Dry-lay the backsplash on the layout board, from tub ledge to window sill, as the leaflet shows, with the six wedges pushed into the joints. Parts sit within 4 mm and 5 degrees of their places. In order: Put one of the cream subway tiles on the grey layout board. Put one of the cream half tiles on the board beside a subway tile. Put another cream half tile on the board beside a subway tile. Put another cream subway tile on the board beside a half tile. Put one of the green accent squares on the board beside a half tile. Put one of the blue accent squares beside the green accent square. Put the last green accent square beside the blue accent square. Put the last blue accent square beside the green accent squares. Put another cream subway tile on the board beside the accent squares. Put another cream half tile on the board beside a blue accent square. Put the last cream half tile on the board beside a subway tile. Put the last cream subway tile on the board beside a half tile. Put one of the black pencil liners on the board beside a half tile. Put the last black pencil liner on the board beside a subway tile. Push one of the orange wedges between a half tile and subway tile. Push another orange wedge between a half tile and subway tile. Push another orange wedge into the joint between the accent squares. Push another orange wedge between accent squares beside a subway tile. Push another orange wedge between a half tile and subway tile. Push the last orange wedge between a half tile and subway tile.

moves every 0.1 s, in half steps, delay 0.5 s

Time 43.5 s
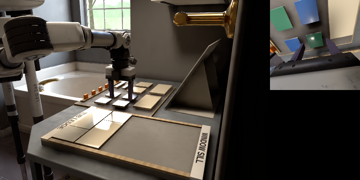C518 R488580454500600500591500459073e439514378

hold
R500500500500500500460
R500500500500500500460
R500500500500500500490
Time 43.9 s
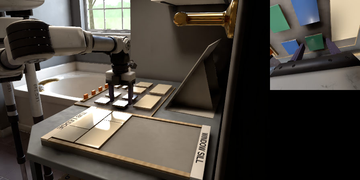C518 R488584454500600500591500459073e440516378

R500500500500500500490
R500500500500500500490
hold
hold
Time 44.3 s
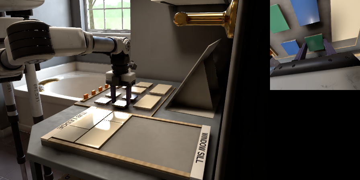C518 R488585454500600500591500459055e440516378

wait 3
R500488500
R501472496
R505456486
R512448472
R523458447500500503500
R530478423501500506500
R536494411503500507500
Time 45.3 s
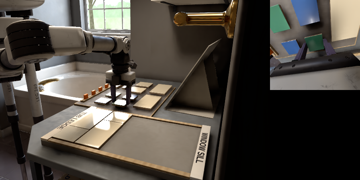C518 R488583454500600500591500459055e440516378

R539500407502498504500
R539502407502498504500
R536504411501500506500
R535512419501500506500
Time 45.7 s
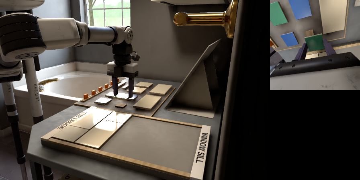C518 R491574446499600500591501459055e436513376

R529520432
R518526457
R508522481500498500500
R503514495
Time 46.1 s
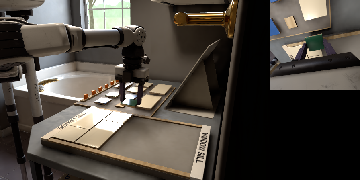C518 R499574423494600503591506460055e429517370

R501506498500500500500
R500502500
hold
hold
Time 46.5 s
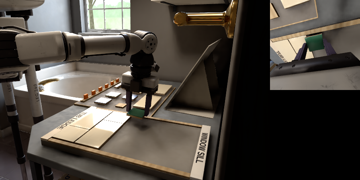C518 R503578413493600503591508460055e429521368

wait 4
R500504500
R500508500
R500512500
R499510502
R499508502
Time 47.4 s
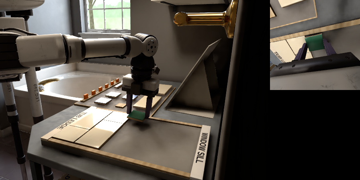C518 R504579413493600503592508461055e429522368

R499508502
R500506503
R500504503500500500510
R500502500500500500508
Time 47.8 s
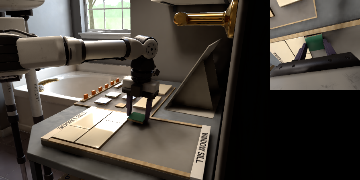C518 R504581413493600503592508461055e429522368

R500502500
hold
hold
hold
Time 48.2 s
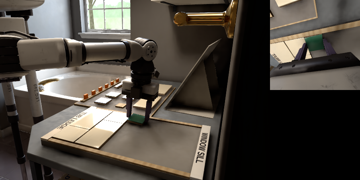C518 R504583414493600503592508461055e429523368

hold
hold
R500486500
R498472503500500500503
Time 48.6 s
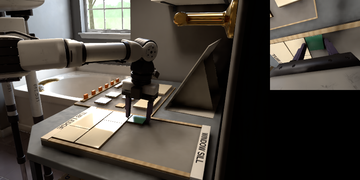C518 R504583414493600503592508461063e429523368

R484458518
R471456538498500499500
R454468561498500496500
R444486576498502496500
R438496581
R435498584500500497504
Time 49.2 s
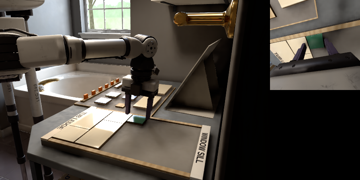C518 R503579414493600503592508460063e429522368

R435500584500500497500
R437500585498502496500e520496514
R438502584e528500520
R439504582500500497503e531498525
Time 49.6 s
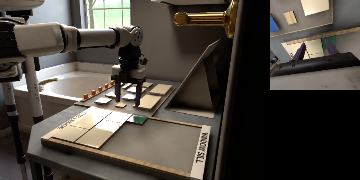C518 R493574428495600502591505460066e427516369

R444510576500500497500e540514523
R452518564500500497500e543524523
R470524542e532520518
R485524521
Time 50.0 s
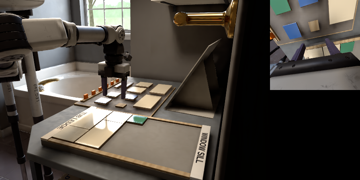C518 R478574449498600500591502459070e431513373

R495516507
R500508500
hold
hold
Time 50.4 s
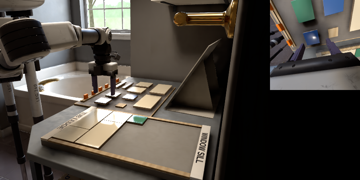C518 R469577462500600499591500459073e439516377

hold
hold
hold
R500508500
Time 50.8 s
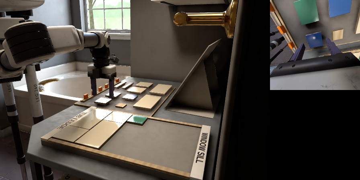C518 R468579463500600500591500459073e440517378

R499516502
R499520502
R500520500501500498487
R500516500
R500510500
R500504500
hold
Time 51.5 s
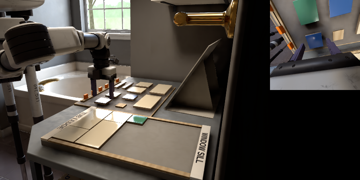C518 R468581463500600500591500459073e440518378

R500500500500500500460
R500500500500500500460
R500500500500500500490
R500500500500500500490
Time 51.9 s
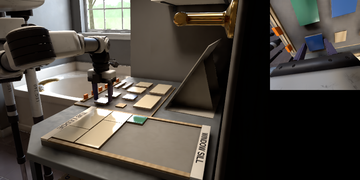C518 R468584463501600500591500459060e440519377

R500500500500500500490
hold
hold
hold
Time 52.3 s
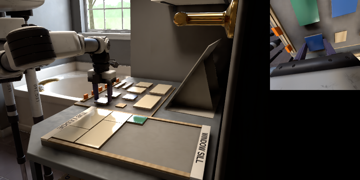C518 R468585463501600500591499459055e440519377

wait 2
R500486500
R502470497
R507454483
R516448467499500502500
R530462440500500503500
R539482420
R546494408500500503500
R547498406500500503500
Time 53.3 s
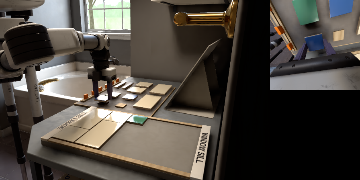C518 R468580463501600500591499459055e439518377

R545500405500500503500
R544502406500498503500
R546500408500498503500
R547500406500500503500
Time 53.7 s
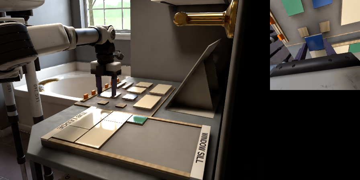C518 R475574449499600501591501459055e431517371

R547502406500500503500
R546504408500500503500
R542512417500500503500
R536520428
